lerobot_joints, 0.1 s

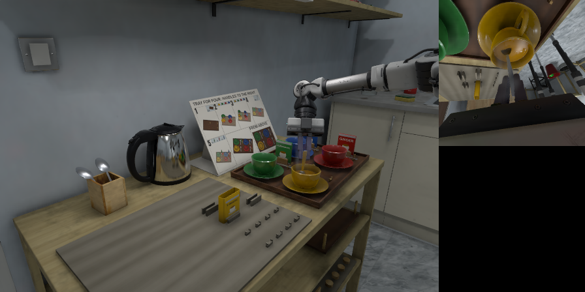R joints 55 98 -108 78 -48 94 57, 715 -106 128, -44 37 -82, -64 -77 0, 10. Torso joints 674. Base. Camera 114 521 461, 83 -45 -34, -48 -88 -1
{"j1.pos": 54.9, "j2.pos": 98.5, "j3.pos": -107.6, "j4.pos": 77.6, "j5.pos": -47.7, "j6.pos": 94.1, "j7.pos": 56.8, "grip.pos": 9, "t1.pos": 674.5, "forward.pos": 0.0, "left.pos": 0.0, "turn_left.pos": 0.0}

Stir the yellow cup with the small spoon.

{"j1.pos": 56.6, "j2.pos": 98.8, "j3.pos": -107.6, "j4.pos": 80.0, "j5.pos": -47.7, "j6.pos": 93.2, "j7.pos": 57.2, "grip.pos": 0, "t1.pos": 674.5, "forward.pos": 0.1, "left.pos": -0.2, "turn_left.pos": 0.0}
